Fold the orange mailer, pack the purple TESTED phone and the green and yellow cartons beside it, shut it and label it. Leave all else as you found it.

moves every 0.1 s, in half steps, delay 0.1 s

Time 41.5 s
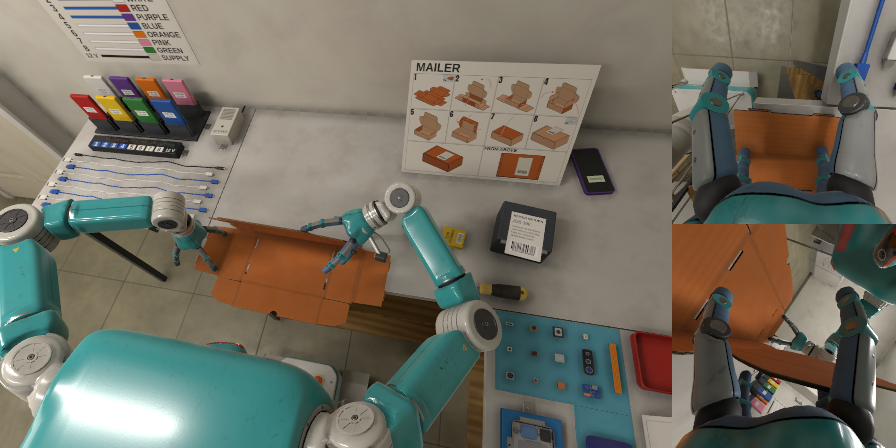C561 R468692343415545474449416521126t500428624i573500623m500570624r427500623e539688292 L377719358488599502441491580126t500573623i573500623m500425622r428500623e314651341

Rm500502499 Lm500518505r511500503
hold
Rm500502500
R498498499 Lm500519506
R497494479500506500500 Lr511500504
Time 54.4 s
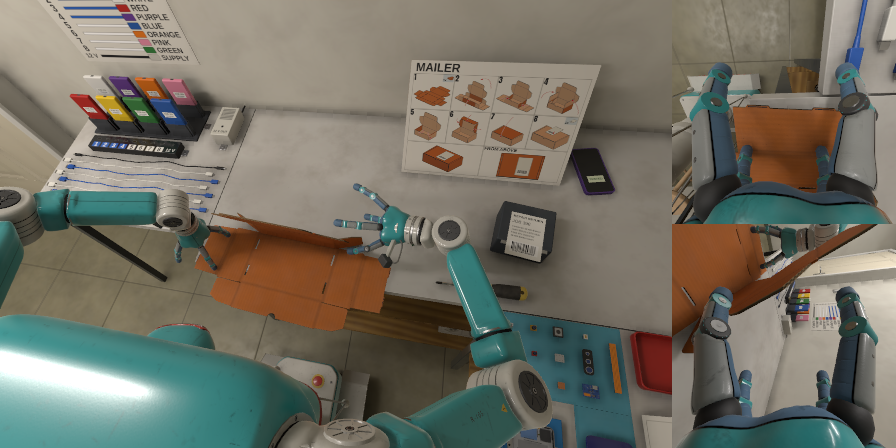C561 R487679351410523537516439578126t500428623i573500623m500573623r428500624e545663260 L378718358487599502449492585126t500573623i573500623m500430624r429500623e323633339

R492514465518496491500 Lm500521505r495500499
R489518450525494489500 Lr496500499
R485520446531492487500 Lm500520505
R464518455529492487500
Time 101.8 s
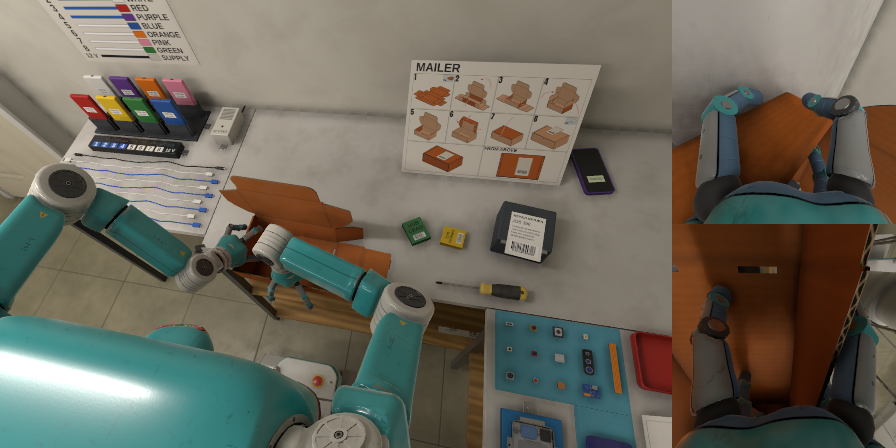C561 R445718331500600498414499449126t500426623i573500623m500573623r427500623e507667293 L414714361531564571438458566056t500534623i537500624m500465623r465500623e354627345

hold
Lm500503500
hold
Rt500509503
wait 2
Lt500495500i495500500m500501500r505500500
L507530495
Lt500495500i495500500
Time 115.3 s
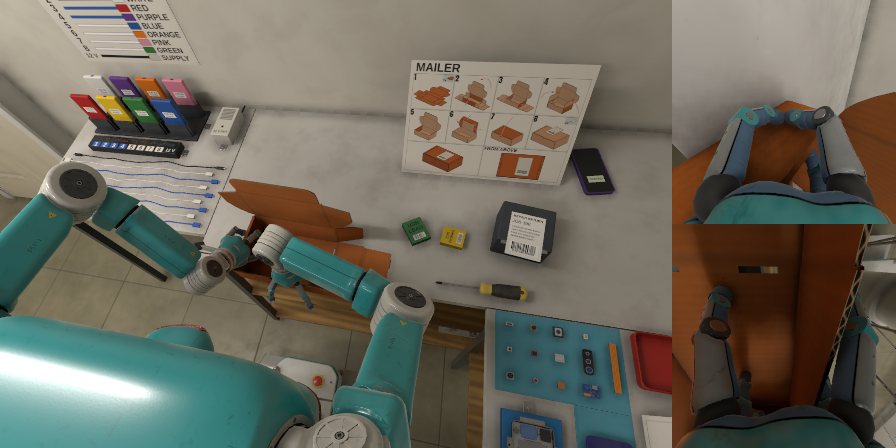C561 R446718331500600499414499449126t500427623i573500623m500573623r427500623e507667294 L413714361518565574449442563021t500510621i509500620m500476621r480500621e361626345

Lt500499500i499500500r504500499
hold
R502500504500500500500 L502502504500500500500m500501500
Lt500499500
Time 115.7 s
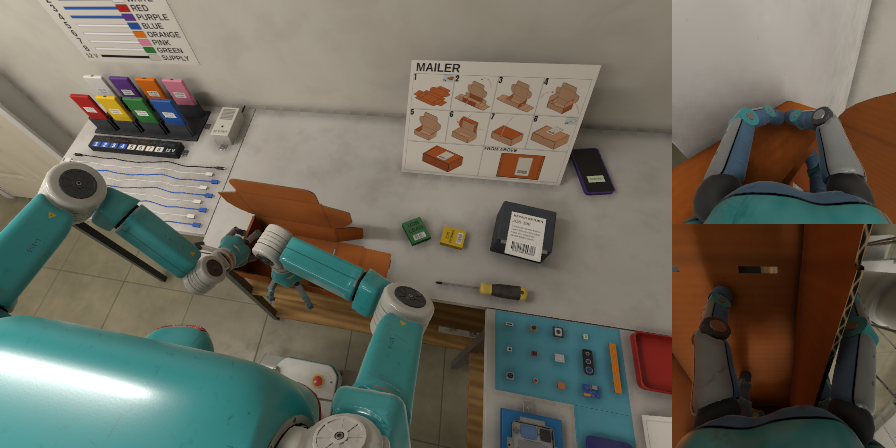C561 R446718331501600501414501449126t500431625i573500623m500573623r430500624e508667294 L413715361519570569450446568021t500510621i509500620m500476622r481500621e359623345

Rt500508502 Li499500500
Rt500503501r503500501
Rt500502500r501500500 Lt500499500
R500508497t500501500r500500499 L500502500510496500500
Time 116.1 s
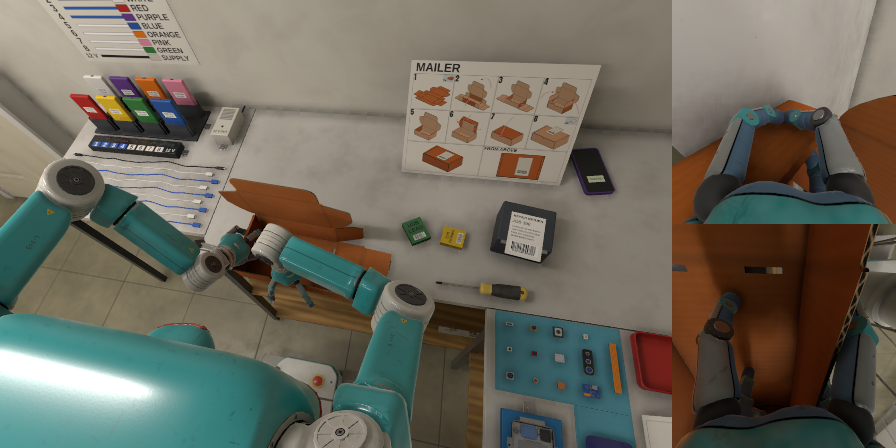C561 R446718332501600500414501449125t500434626i573500623m500573623r433500626e507666294 L413714362519567572450443566020t500509621i509500620m500476622r481500621e360624345

R500512497t500499499r499500499 L498500499518494500500t500500499i500500499r501500500
R501516496t500498499r498500499 L498500499526492500500t500501500i501500500m500499500r499500500
R501520496t500497499r497500499 L498506499t500503500i503500500m500497500r498500500
R504524495t500497499r497500499 L501512498511494499500t500504501i505500501m500496500r497500500
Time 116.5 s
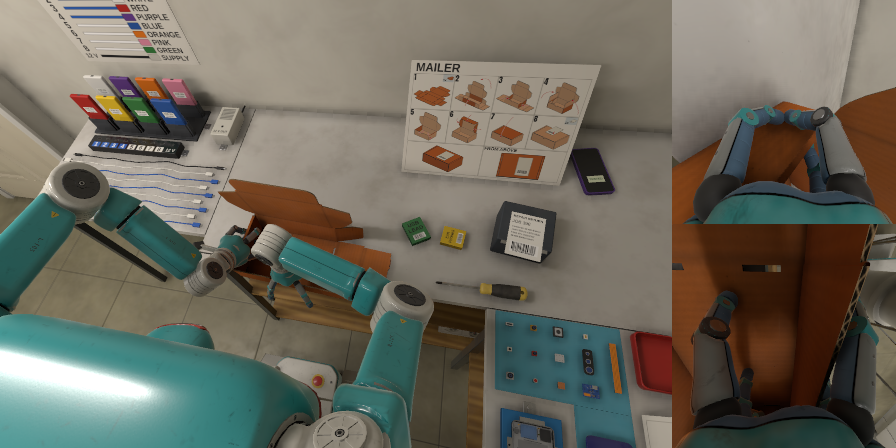C561 R445718332501600501414501449126t500432624i573500623m500573623r431500624e507666294 L413713362517561578449438560023t500510621i509500620m500474622r479500622e361626344

R504522495t500497499r497500499 L501518498t500504500r498500499
Rr497500499 L501522496
Rr497500500 L501528496i501500500
L501532496
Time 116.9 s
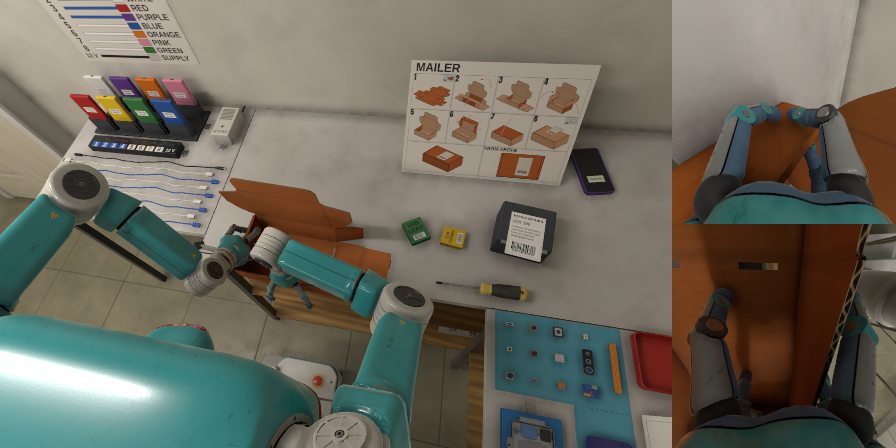C561 R445719332501600502414502449126t500429623i573500623m500573623r428500623e507667293 L413713362517561577449439560029t500514621i513500621m500471622r476500622e361626345

Rt500500501r498500500 L501534496m500501500
Rt500501501 L499534494m500503500
Rr498500499 L500534497m500505500
Rt500502501 Lm500507500
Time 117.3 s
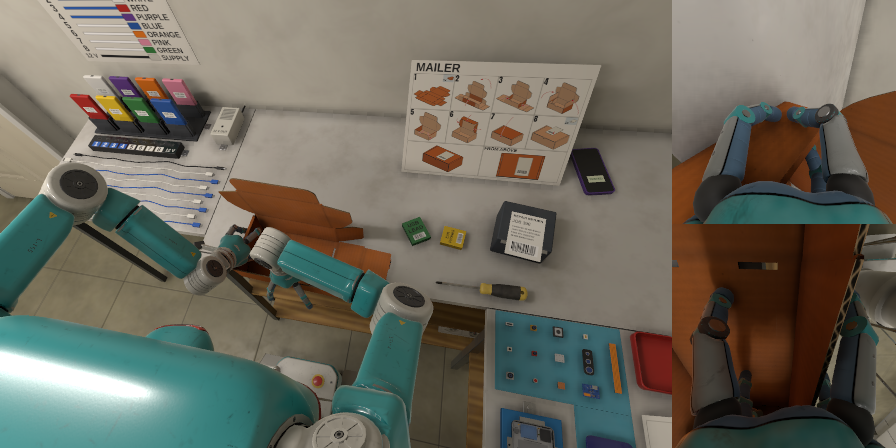C561 R445719331501600502414502448126t500429624i573500623m500573623r428500624e507667293 L413714362518564575449441562027t500514621i513500620m500473622r476500621e360626345

hold
Lm500506499r502500500
Lm500506499r504500500
Lm500506498r505500500
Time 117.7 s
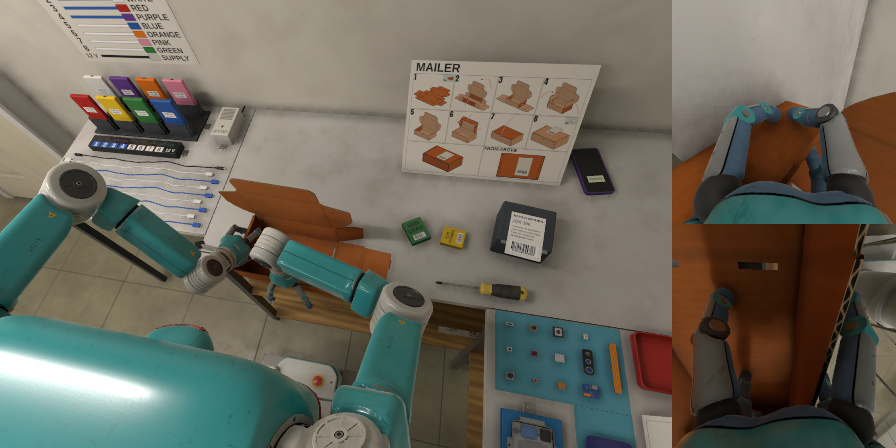C561 R445719331501600502414502448126t500429624i573500623m500573623r427500623e507667294 L413714362518564575449441563024t500514621i513500620m500477623r478500621e360626345

Lm500506498
Lm500506498r504500500
L498528499t500508501i509500501m500501499r499500500
R506522499r498500499 L498518499t500519502i519500502m500490500r487500501
R507526498t500501501 L498508499t500527502i528500502m500478500r474500500
L500496500t500529501i531500502m500467499r466500499
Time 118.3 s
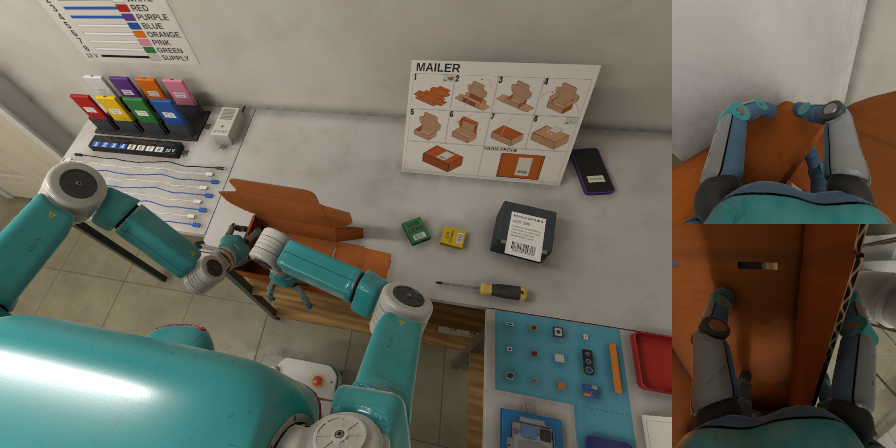C561 R445719331502600503414503449126t500428623i573500623m500573623r427500623e507667293 L413714362517563576449440561047t500530623i528500622m500470623r470500623e360626345

L503490500m500476500r478500500
Rr499500499 L506492499506496499500t500512500m500489500r490500500
L506492499492496501500
Rt500502500 L507490504479496501500m500497500e496472505
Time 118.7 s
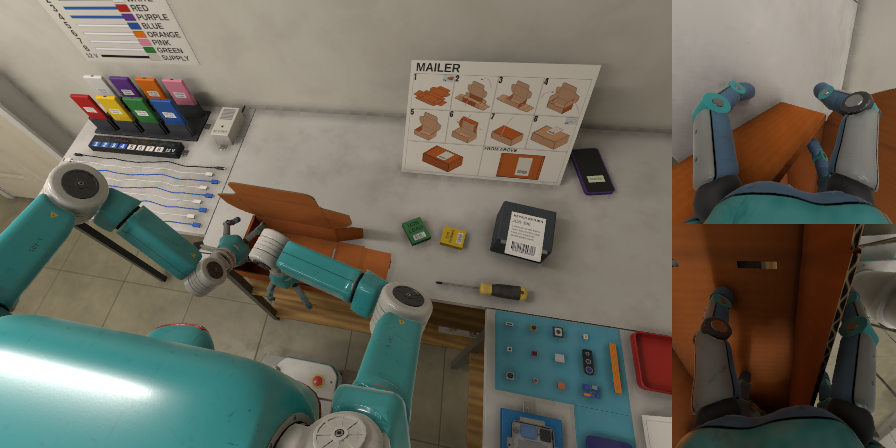C561 R445719331502600503414503449126t500428624i573500623m500573623r427500622e507667293 L412712362516563576448440561087t500550623i549500623m500450623r449500623e360625345

Rt500501500 L509488505470496501500m500498500e492460506
L506486505466496503500i501500500m500499500e486454507
L502482504463498504500
Rr500500501 L502478501463498504500m500501500
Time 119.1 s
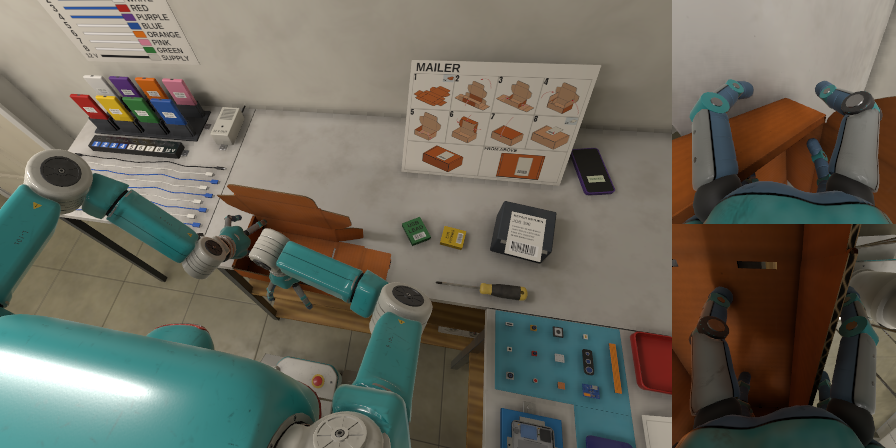C561 R445719331502600503414503449126t500428623i573500623m500573623r426500622e507667293 L413710362513580559447455572089t500551623i550500623m500449623r449500623e358616346

L500474497464498506500
L498470496464500509500
Rr501500501 L498464493464500506500
Rt500502501 L498458490466494500500
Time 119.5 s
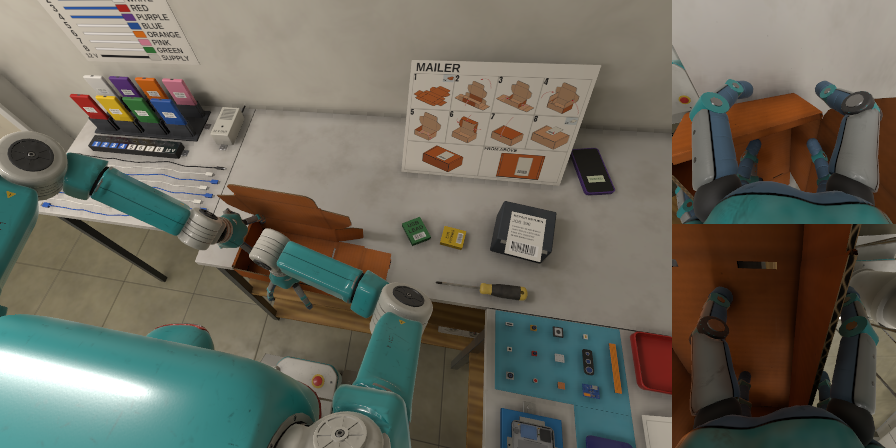C561 R445719331502600503414503449126t500428623i573500623m500573623r426500623e507667293 L413704360509593535448474582088t500551623i550500623m500449623r449500623e355604346

L499454486471488494500
L498454483480482486500e467466496
L501458483492478478500
L503464484500476474500
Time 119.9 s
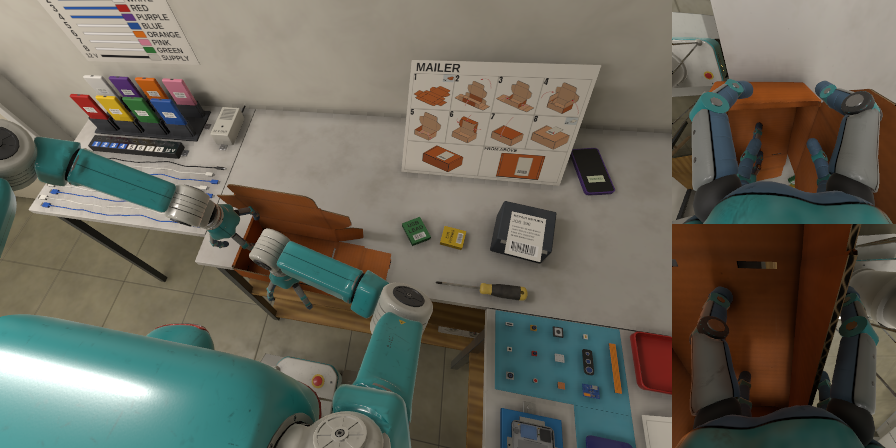C561 R445719331502600503414503449126t500428623i573500623m500573623r426500623e507667293 L413694356515596523437491577088t500551623i550500623m500449623r449500623e348597345

Rt500503501r502500500 L505466494503476474500
L509466515503478477500
Rt500503502r502500501 L515468533504482483500
L514478543502490491500
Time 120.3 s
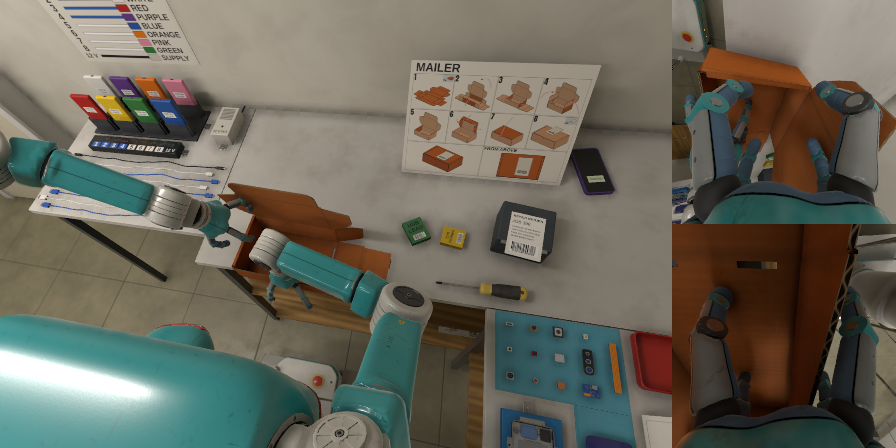C561 R445719331502600503414503449126t500427623i573500623m500573623r426500622e507667293 L415687358527592530424501565088t500551623i550500623m500449623r450500623e341597345

Rt500504502 L514488546
L513492541
Rr503500501 L509494530500500500500r498500500
Rt500503501 L504496517r497500500
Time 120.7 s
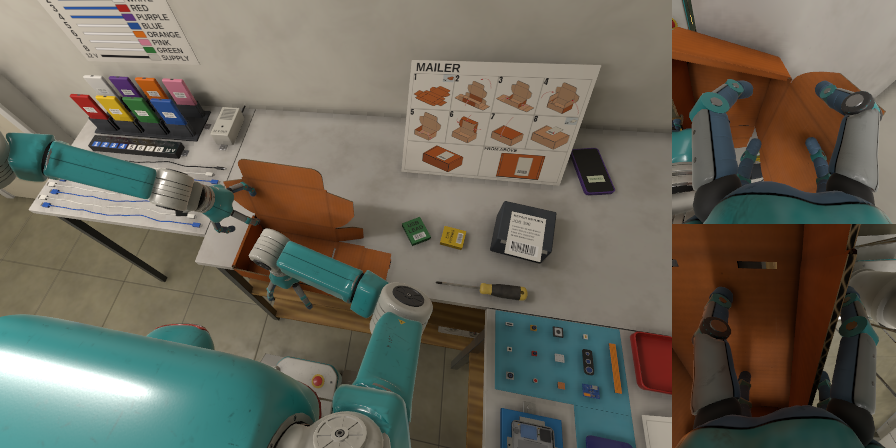C561 R445719331502600503414503449126t500428623i573500623m500573623r426500623e507667293 L417685366527591530424502564088t500551623i550500623m500449623r452500623e342596345

Lr496500500
hold
L501500498r495500500
Rr504500502 L497502487
L488502477r496500500
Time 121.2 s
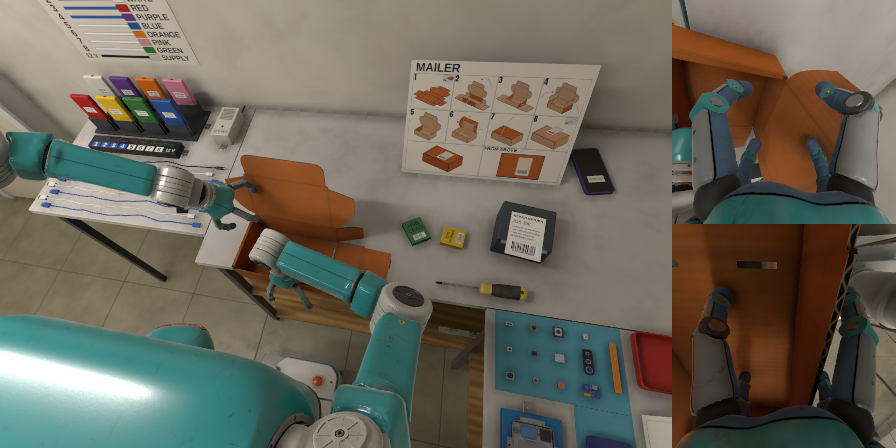C561 R445719331502600503414503449126t500428623i573500623m500573623r426500623e507667293 L417684366527591530424502564088t500551623i550500623m500449623r450500623e342596345

L466504472r497500500
L446504474e451492491
L432506488499504502500r501500500e446490487
Rr505500502 L432504504497512503500r502500500e444484483
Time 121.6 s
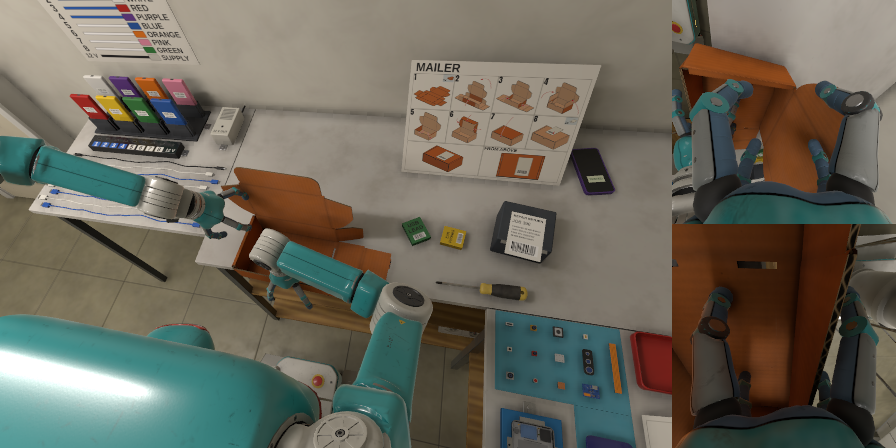C561 R445719331502600503414503449126t500428623i573500623m500573623r426500623e507667293 L409685360528591530424502565088t500551623i550500623m500449623r446500623e333595343

L441506511496522507500r503500500
L453506513497530510500
L464504515495532512500
L473504514494534511500
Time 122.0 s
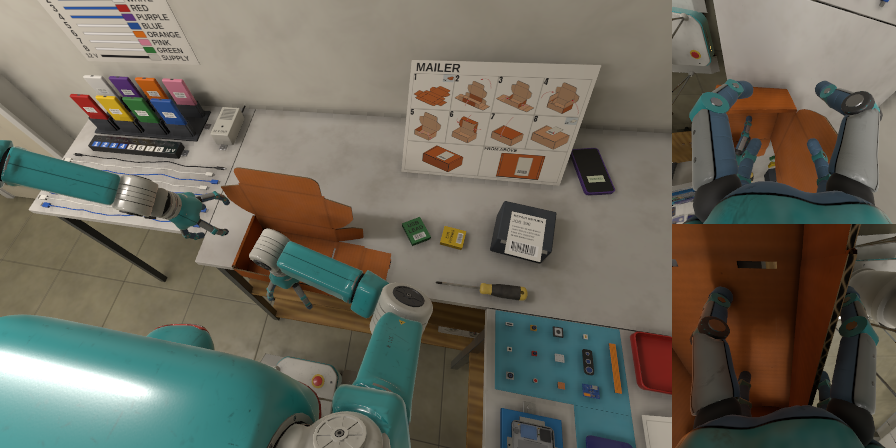C561 R445719331502600503414503449126t500428623i573500623m500573623r427500623e507667293 L396687362527593523436499577088t500551623i550500623m500449623r449500623e326590340

Rr505500502 L479504513494534511500
L480504512495534509500
L483504512497534510500
Rt500504502 L481504513495534512500
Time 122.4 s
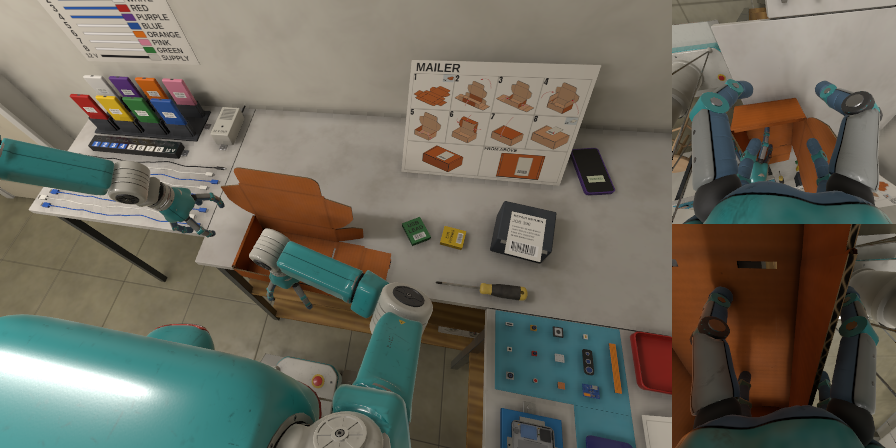C561 R445719331502600503414503449126t500428623i573500623m500573623r427500623e507667293 L391688364525596513458499591088t500551623i550500623m500449623r449500623e326589339

Rr506500502 L483504514494534511500
L483506517495534509500e502512504
L486506520498534509500
L490508525498536509500
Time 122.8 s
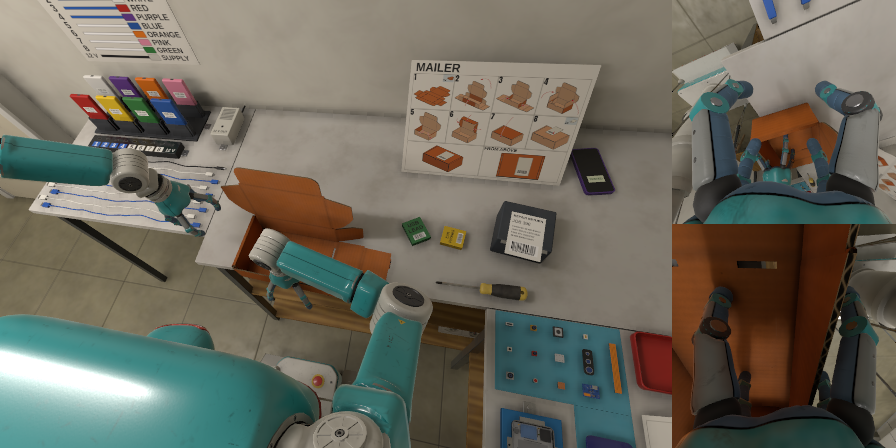C561 R445719331502600503414503449126t500428623i573500623m500573623r427500623e507667293 L387689367520598504482500598088t500551623i550500623m500449623r449500623e326592340

L490512534498536506500
Rt500504501r506500503 L494512542499532502500
L502514548501526498500
Rt500503501 L509514552504522495500
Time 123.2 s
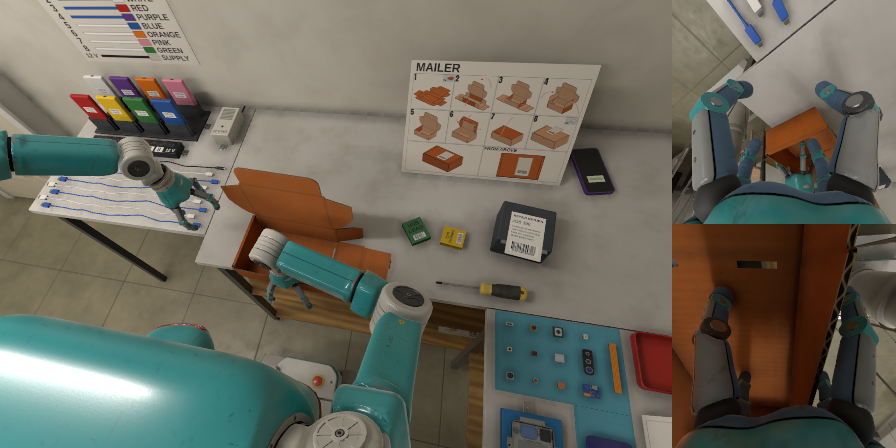C561 R445719331502600503414503449126t500428623i573500623m500573623r427500623e507667293 L385691374517599498507501600088t500551623i550500623m500449623r449500623e327599342

L512514551502518494500
Rr507500502 L520514545502514494500e527532512
L545508521503508497500e538514511
L562502500e545506511
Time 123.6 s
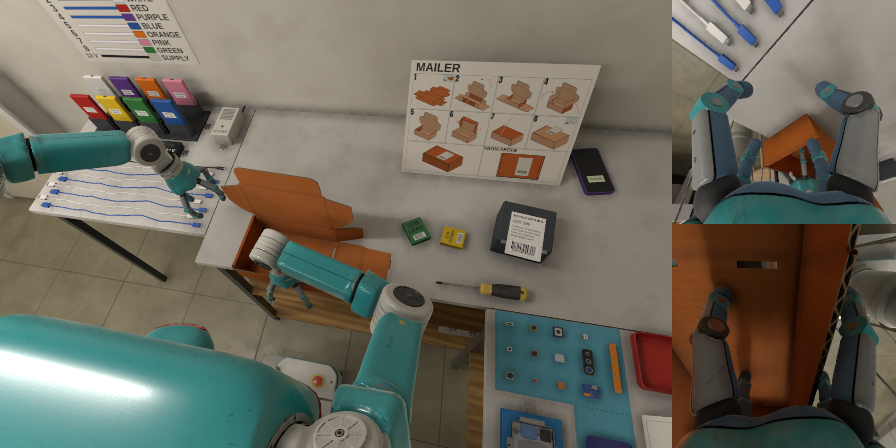C561 R445719331501600503414503449126t500427623i573500623m500573623r427500623e507667293 L389695383521598497519499598088t500551623i550500623m500449623r449500623e333605344

L549498488e531500507
Rt500504502r507500503 L524498481e512492502
L503500468e494484498
L492500465500498500500
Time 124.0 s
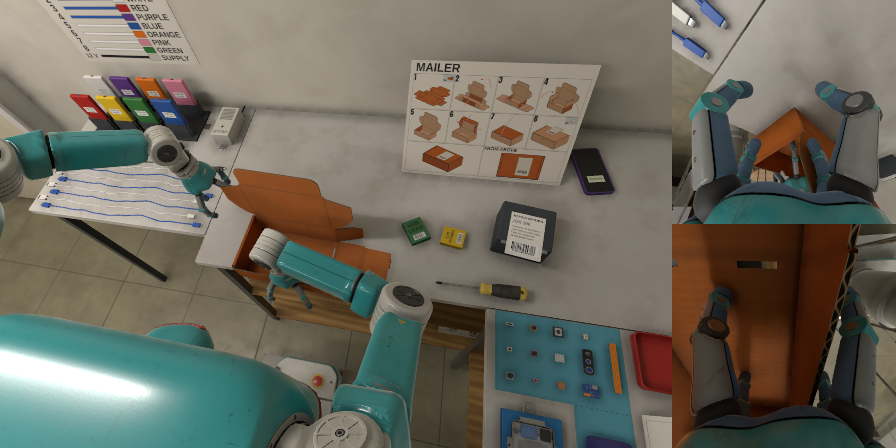C561 R445719331502600504414503449126t500427623i573500623m500573623r427500623e507667293 L397695380521598498520498598088t500551623i550500623m500449623r449500623e336604345

L494498482
L498500496
hold
hold
hold
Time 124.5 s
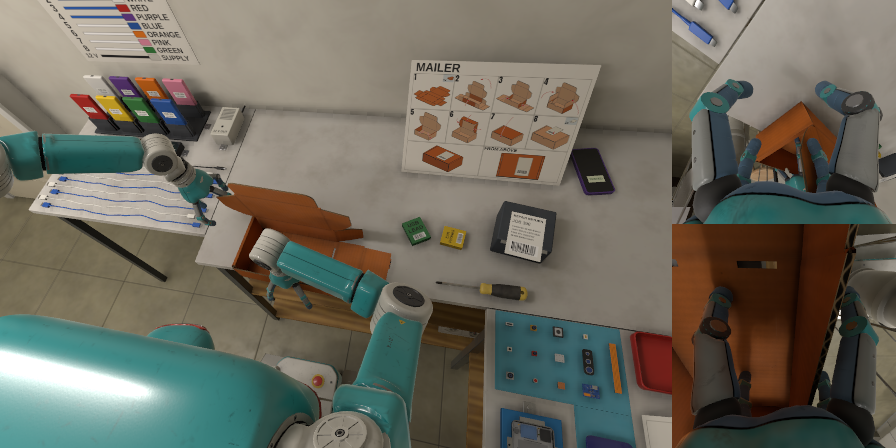C561 R445719332502600503414503449126t500427623i573500623m500573623r427500623e507667293 L396695376521598498519498598088t500551623i550500623m500449623r449500623e334602344

Rt500503501
L500500500
hold
Rr508500503
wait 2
L501504470500486500500
L504506441500472500500
L517504436498468499500
